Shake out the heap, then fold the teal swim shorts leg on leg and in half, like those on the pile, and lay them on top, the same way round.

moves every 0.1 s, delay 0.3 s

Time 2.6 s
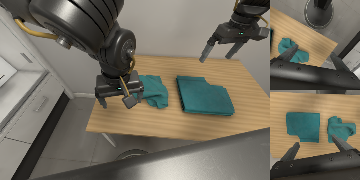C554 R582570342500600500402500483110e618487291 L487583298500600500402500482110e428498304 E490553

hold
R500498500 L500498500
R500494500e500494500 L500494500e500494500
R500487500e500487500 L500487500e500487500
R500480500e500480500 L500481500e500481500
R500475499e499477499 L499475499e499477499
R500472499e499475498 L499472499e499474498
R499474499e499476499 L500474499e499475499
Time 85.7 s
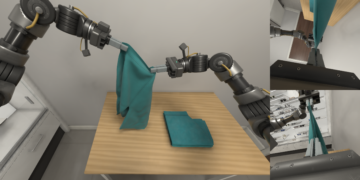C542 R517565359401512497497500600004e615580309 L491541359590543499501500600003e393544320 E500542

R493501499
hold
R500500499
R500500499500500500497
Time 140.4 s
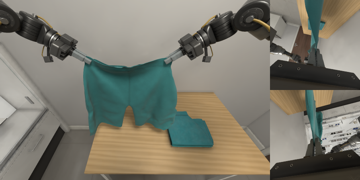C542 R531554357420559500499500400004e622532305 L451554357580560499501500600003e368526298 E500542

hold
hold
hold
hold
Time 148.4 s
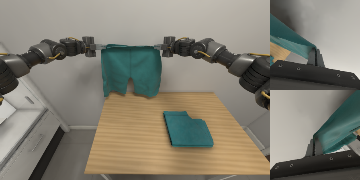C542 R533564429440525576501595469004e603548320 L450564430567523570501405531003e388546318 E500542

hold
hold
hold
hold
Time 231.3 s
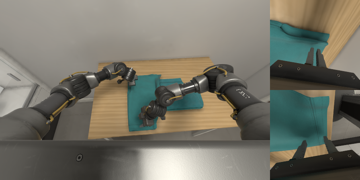C558 R508676299466594498510502401057e587589320 L495674380513588545488456589015e432601318 E500558

R520497494502501496500 L493494458494504495505
R520497494502501497500 L493493458494504494500
R520497494503501497500 L493492458493503494505
R521497494503501496500 L493492457493503494500
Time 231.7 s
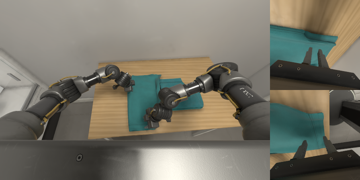C558 R516675297471596502509505401054e590587320 L492670363521590538490463593025e420604314 E500558

R519497495502501496497 L494494458494504495504
R514499497 L497499456494503498500e487503493
R506502498 L501505456494501501503e496497501
R502502498 L504508456495500502500e502492508
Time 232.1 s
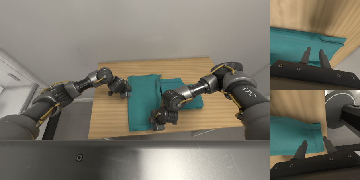C558 R524674295475597506508508401054e594586320 L489667347530591530491472595034e410608310 E500558

R502502499 L505510455495499502504e505489511
R502502500 L504509455495499503500e508488513
R501502500 L503509455495500503504e513488513
R501502499 L503509456495500503500e516488514
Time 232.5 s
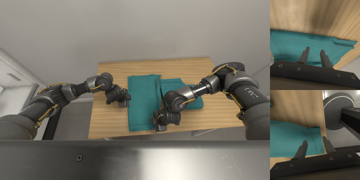C558 R527674294477597507507509401051e595586319 L489668330530592524493477597041e407607309 E500558

R502502499501500500500 L504509455494500503503e521488515
R502502499 L504508456494500503500e524488515
R502502499 L504508456495500503504e529489514
R501502500 L503508456495499503500e532490512
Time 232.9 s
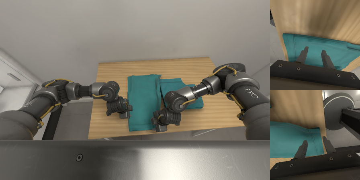C558 R527675294477597507507509401051e596586319 L490672313526595518492483598048e411603313 E500558

R501502500 L503508459495499502500e533491510
L502505473e523494506
L500502489
R500500500
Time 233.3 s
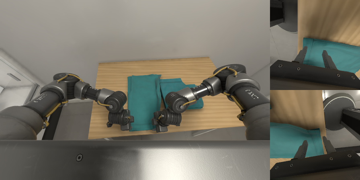C558 R528676294477597507508509401051e597587318 L492675295523597512492489599052e422599318 E500558

hold
L500500500
R500503500 L501504499500500501500
R500510499 L502510498
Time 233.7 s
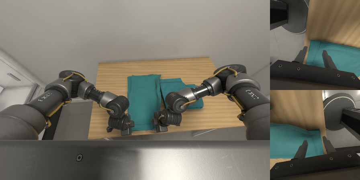C558 R528676294477597507508509401051e597587318 L492676291522597510492491599052e427597320 E500558

R499516499499500500500 L503516498500501501500
R499518499 L503518498
R499513499 L502514498
R500507499
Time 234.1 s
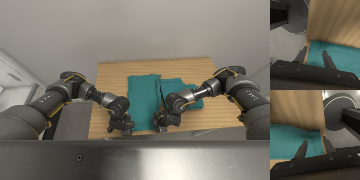C558 R528677294477597507507509401051e598588317 L492678290522597510492491599052e428598319 E500558

hold
hold
hold
R500501500 L500501500
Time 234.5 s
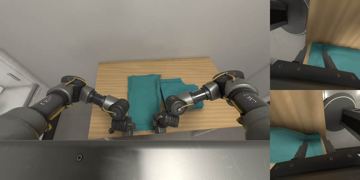C558 R528683293477597506508508401051e599592314 L493683290521597510493491599052e427602317 E500558

R500502500 L500502500
R500503500e497499501 L500504500
R500504500e497499501 L501504500
R500504501e498501499 L500504500
R500505500 L500504500
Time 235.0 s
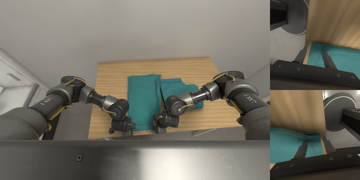C558 R528683293477597506508508401051e599593314 L493683290521597510493491599052e427603317 E500558

R500504500 L500505500500499499500
R500504500 L501504500
R500503500 L500503500
hold
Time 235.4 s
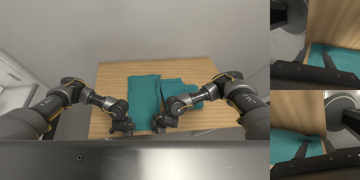C558 R528685293477597506508508401051e598593314 L493685290521597510493491599052e426604316 E500558

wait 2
R500501500 L500501500
hold
R500502500 L500502500
R499502500 L501502500
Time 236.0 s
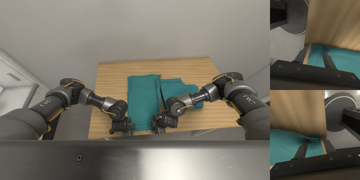C558 R528686293477597507508508401051e599594313 L493686290522597510492491599052e425605315 E500558

R499503500500500499500 L501503500
hold
R500502500
L500502500
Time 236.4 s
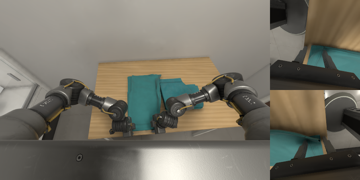C558 R528687293477597507508509401051e599595313 L493687290522597510492491599052e425605315 E500558

hold
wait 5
R499502501500499500495 L500502501500500500494
R499502502 L500502503
R499502504500500500491 L500502504499500500488
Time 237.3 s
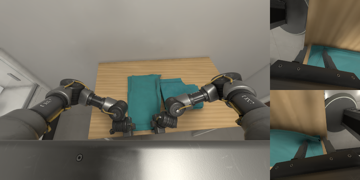C558 R528687294478597507508509401051e598595314 L494687290522597510492491599052e425605315 E500558

R499502504 L500502505
R500502504500500500490 L499502503499500500490
R500502504500500500490 L499502504500500500500
R500502503499500500496 L499502503500500500497
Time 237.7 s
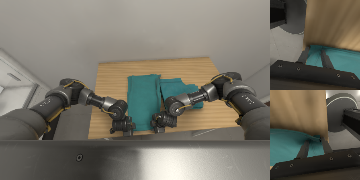C558 R527687294478597507508509401041e598594314 L494687291522597511492491599040e425605315 E500558

R500502504 L499502504
R500502504500500500493 L499502505499500500492
R500502505 L499502505
R500503504500500500494 L499503504499500500494
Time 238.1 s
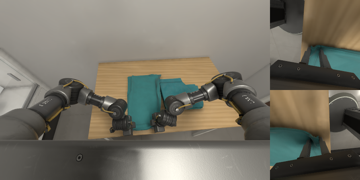C558 R527687296478597507508509401028e598594314 L494687292522597511492491599028e424605315 E500558

R500502505 L499503504
R500502504499500500492 L499502504500500501494
R500502505 L499502504
R500503504 L499503504500500500494
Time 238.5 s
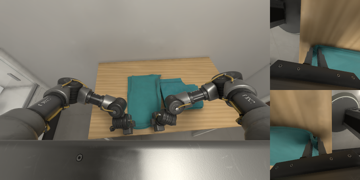C558 R527687297477597507508509401017e598594314 L494687294522597510492491599016e423604316 E500558

L499503503500500500494
hold
R501502502500500500490
hold
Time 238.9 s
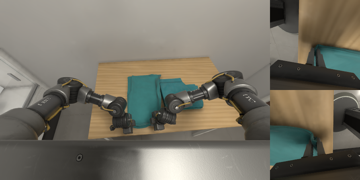C558 R527687298477597507508509401012e598593315 L493687295522597510492491599007e423603316 E500558

R501504501500500500497
R501504501500500500495
R501503501500500500495
L499502501
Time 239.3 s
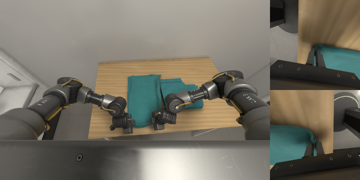C558 R527687299477597507508509401010e598593315 L493687295522597510492491599007e423603316 E500558

L499503501
R501503501
R501502501
hold
R501503501
